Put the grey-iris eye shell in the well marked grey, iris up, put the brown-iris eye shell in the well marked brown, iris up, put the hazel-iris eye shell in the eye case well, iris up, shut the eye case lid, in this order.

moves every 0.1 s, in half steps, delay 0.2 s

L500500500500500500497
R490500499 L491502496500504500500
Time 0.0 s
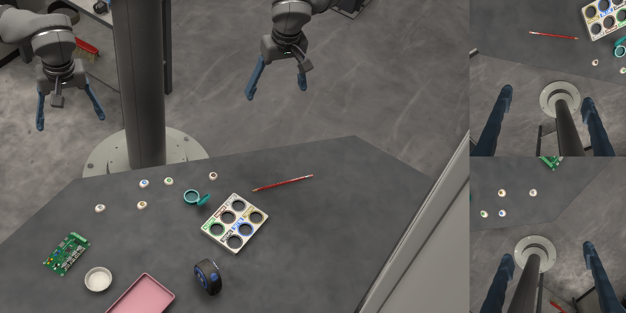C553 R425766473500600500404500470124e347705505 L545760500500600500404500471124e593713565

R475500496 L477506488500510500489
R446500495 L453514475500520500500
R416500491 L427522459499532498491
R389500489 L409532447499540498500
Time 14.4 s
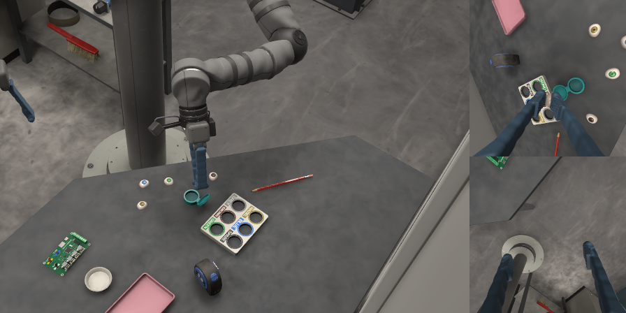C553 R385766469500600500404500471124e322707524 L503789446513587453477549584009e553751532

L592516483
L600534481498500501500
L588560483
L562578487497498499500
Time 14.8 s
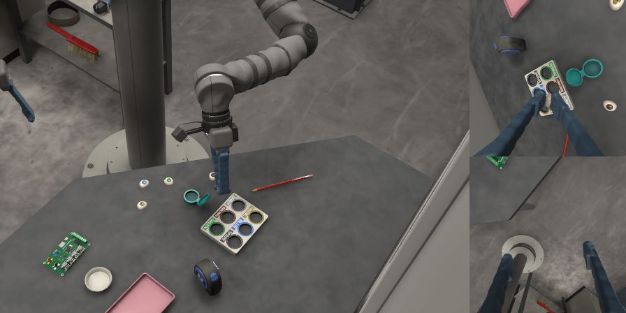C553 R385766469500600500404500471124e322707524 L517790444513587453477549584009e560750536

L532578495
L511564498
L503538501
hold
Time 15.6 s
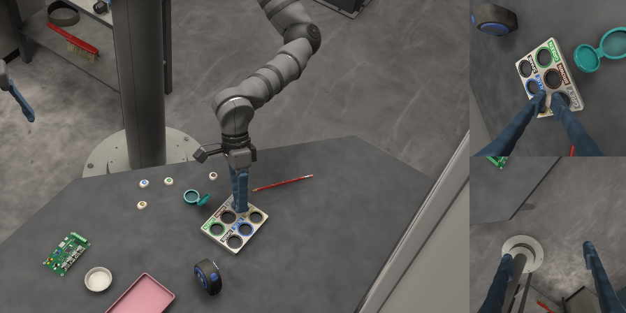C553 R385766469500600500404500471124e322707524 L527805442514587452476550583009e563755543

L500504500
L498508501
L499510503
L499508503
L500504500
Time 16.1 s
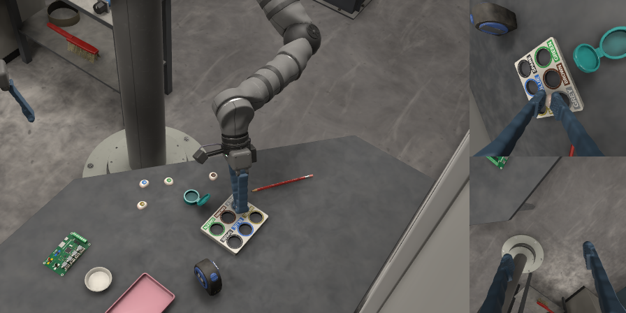C553 R385766469500600500404500471124e322707524 L527806442514587452476550583009e563755543

L500502500500500500510
L500502500500500500506
hold
hold
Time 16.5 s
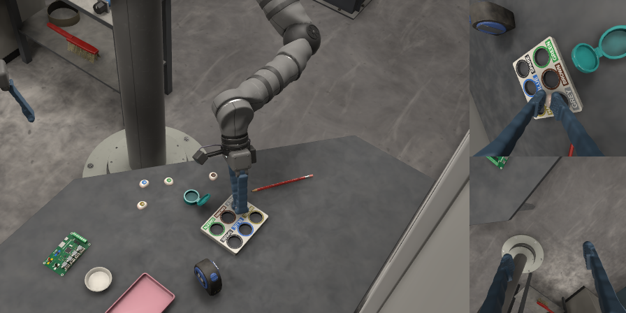C553 R385766469500600500404500471124e322707524 L527807442514587452476550583009e563755543

hold
L499500505497500499500
L497496511492500498500
L496496516
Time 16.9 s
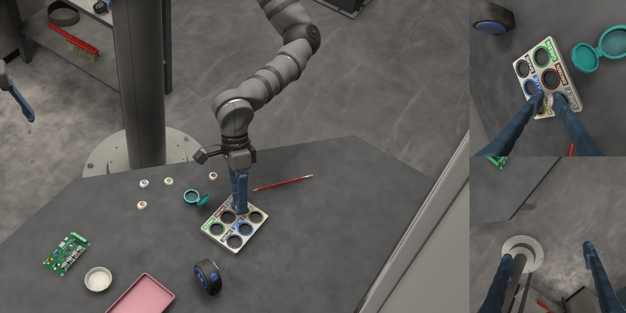C553 R385766469500600500404500471124e322707524 L527807442514587452476550583015e563755543

L493496520
L495496519
L495494519500500500506
L495492519
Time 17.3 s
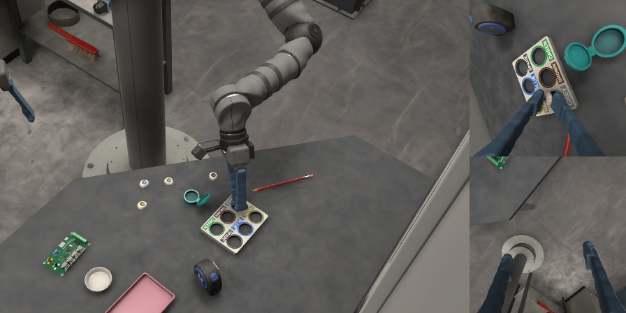C553 R385766469500600500404500471124e322707524 L526806445515585449476553581015e565756546

L494492517
L495494512
hold
hold
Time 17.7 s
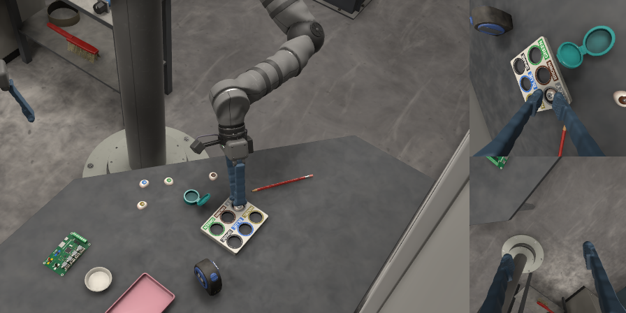C553 R385766469500600500404500471124e322707524 L525805448515585449476553581021e566756547

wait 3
L494496510509494504503
L486490520519488509506
L475488536530482515500
L464488549536478518509
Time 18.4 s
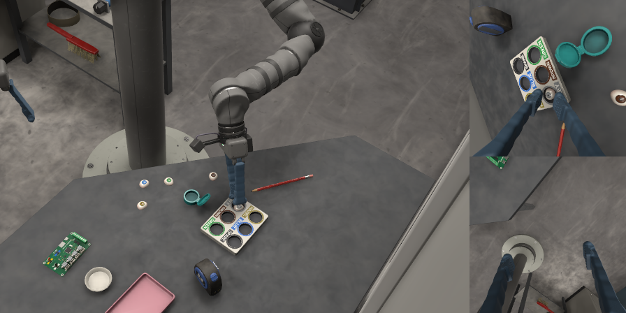C553 R385766469500600500404500471124e322707524 L525805449515585450476552582021e566756547

L454492564539476519500
L446494574541476518500
L444500575541476518500
L448504570541476518503
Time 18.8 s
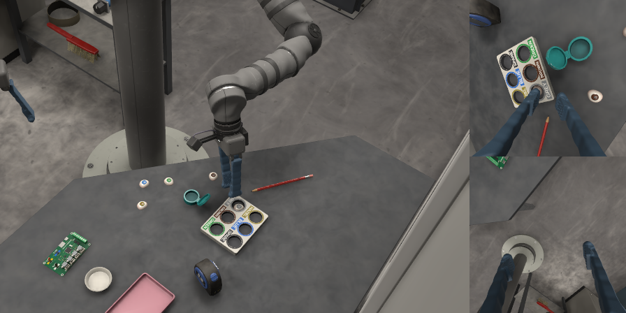C553 R385766469500600500404500471124e322707524 L520803456511594467462535586030e563754543

L458506555540478516500
L469508542535480516500
L480506526525486511500
hold
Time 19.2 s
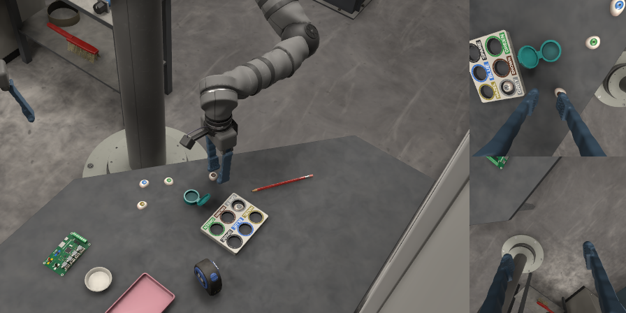C553 R385766469500600500404500471124e322707524 L512803467504599489448512585033e561751538

hold
hold
hold
L500516500
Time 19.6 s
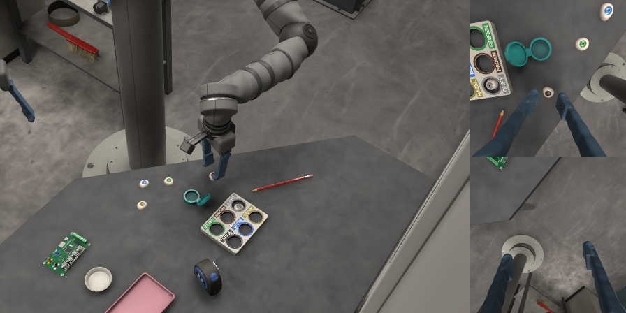C553 R385766469500600500404500471124e322707524 L509804470500600500443500582033e560749536

L498532501500500500497
L496542505
L493538511500502500495
L485526525500512500500
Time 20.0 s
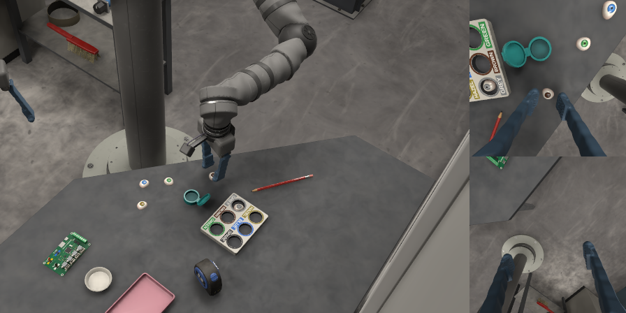C553 R385766469500600500404500471124e322707524 L509807470500600500443500582033e559750536

L477514539500524500500
L475504545500536500500
L478504545500542500500
L484500540500544500500
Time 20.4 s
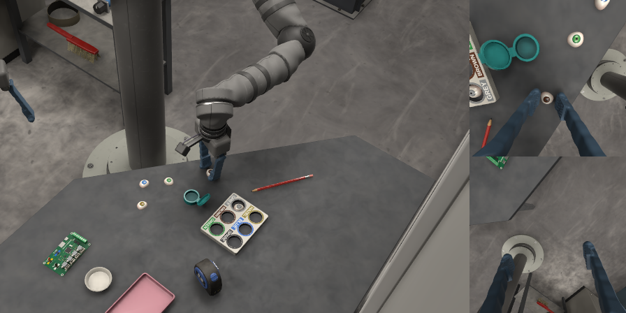C553 R385766469500600500404500471124e322707524 L506811474500600500449500586028e559753538

L489502532500540500500e506514515
L493500520500528500500
hold
hold
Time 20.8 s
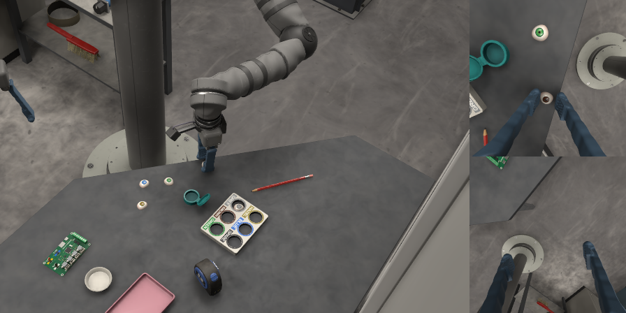C553 R385766469500600500404500471124e322707524 L504811481500600499471501596028e561755541

hold
L500500500
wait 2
L501502497
hold
L501502502
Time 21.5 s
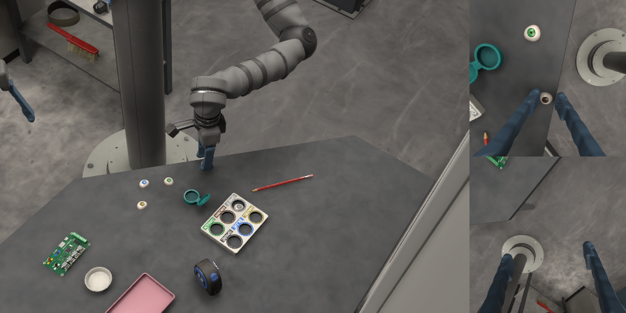C553 R385766469500600500404500471124e322707524 L504811481500600500475501597028e561756542

L500502507489500497500
L498504513475500494500
L496506514462500490500
L497506511453500488500
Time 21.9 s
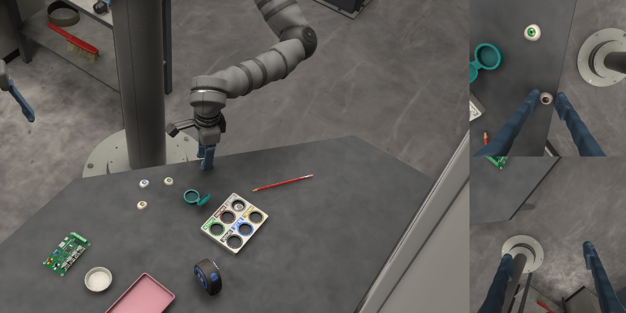C553 R385766469500600500404500470124e322707524 L504811482501600497475503597028e561756542

L499506505451500487500
L500508500449500488500
L501508497456500489500
L500506496467500491500
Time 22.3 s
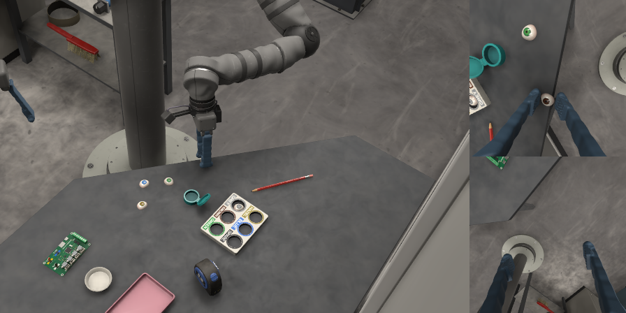C553 R385766469500600500404500471124e322707524 L503812483507597475476525594028e564761550

L499502498481500495500
hold
L500500500
hold
